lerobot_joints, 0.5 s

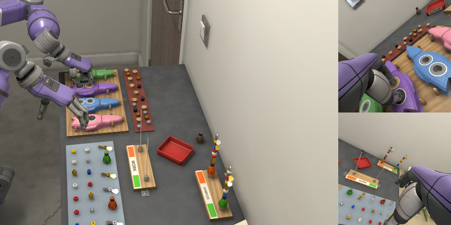R joints 128 59 -61 107 -103 98 -136, 521 -255 302, 0 0 -100, 100 0 0, 96, tips 15 -12 123, 21 106 124, 4 106 125, -13 107 122. L joints 90 68 -70 138 36 -84 78, 459 224 49, 7 3 -100, -98 -17 -8, 5, tips 17 -32 124, 15 -61 125, 7 -45 63, -10 -43 56. Torso joints 381. Base. Camera 814 -1121 1088, -1 76 -65, 100 6 6
{"right_j1.pos": 128.4, "right_j2.pos": 58.7, "right_j3.pos": -60.9, "right_j4.pos": 106.8, "right_j5.pos": -102.8, "right_j6.pos": 97.9, "right_j7.pos": -136.5, "right_grip.pos": 100, "right_thumb_x.pos": 14.9, "right_thumb_y.pos": -12.0, "right_thumb_z.pos": 123.1, "right_index_x.pos": 21.1, "right_index_y.pos": 105.6, "right_index_z.pos": 124.2, "right_middle_x.pos": 3.9, "right_middle_y.pos": 106.3, "right_middle_z.pos": 125.3, "right_ring_x.pos": -12.5, "right_ring_y.pos": 106.7, "right_ring_z.pos": 121.6, "left_j1.pos": 89.8, "left_j2.pos": 67.9, "left_j3.pos": -70.0, "left_j4.pos": 137.7, "left_j5.pos": 35.9, "left_j6.pos": -84.2, "left_j7.pos": 78.1, "left_grip.pos": 6, "left_thumb_x.pos": 16.6, "left_thumb_y.pos": -32.5, "left_thumb_z.pos": 124.1, "left_index_x.pos": 15.4, "left_index_y.pos": -61.0, "left_index_z.pos": 125.2, "left_middle_x.pos": 6.7, "left_middle_y.pos": -44.9, "left_middle_z.pos": 62.6, "left_ring_x.pos": -9.9, "left_ring_y.pos": -43.4, "left_ring_z.pos": 55.8, "t1.pos": 380.8, "forward.pos": 0.0, "left.pos": 0.0, "turn_left.pos": 0.0}

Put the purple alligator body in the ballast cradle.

{"right_j1.pos": 128.5, "right_j2.pos": 58.7, "right_j3.pos": -60.9, "right_j4.pos": 106.8, "right_j5.pos": -102.8, "right_j6.pos": 97.9, "right_j7.pos": -136.5, "right_grip.pos": 100, "right_thumb_x.pos": 14.9, "right_thumb_y.pos": -12.0, "right_thumb_z.pos": 123.1, "right_index_x.pos": 21.1, "right_index_y.pos": 105.6, "right_index_z.pos": 124.3, "right_middle_x.pos": 3.9, "right_middle_y.pos": 106.3, "right_middle_z.pos": 125.3, "right_ring_x.pos": -12.6, "right_ring_y.pos": 106.7, "right_ring_z.pos": 121.6, "left_j1.pos": 89.5, "left_j2.pos": 68.0, "left_j3.pos": -70.1, "left_j4.pos": 138.1, "left_j5.pos": 35.7, "left_j6.pos": -84.3, "left_j7.pos": 78.4, "left_grip.pos": 0, "left_thumb_x.pos": 17.2, "left_thumb_y.pos": -45.7, "left_thumb_z.pos": 120.1, "left_index_x.pos": 18.1, "left_index_y.pos": -47.6, "left_index_z.pos": 120.6, "left_middle_x.pos": 6.7, "left_middle_y.pos": -45.0, "left_middle_z.pos": 62.6, "left_ring_x.pos": -9.8, "left_ring_y.pos": -43.4, "left_ring_z.pos": 55.7, "t1.pos": 380.7, "forward.pos": 0.0, "left.pos": 0.0, "turn_left.pos": 0.0}
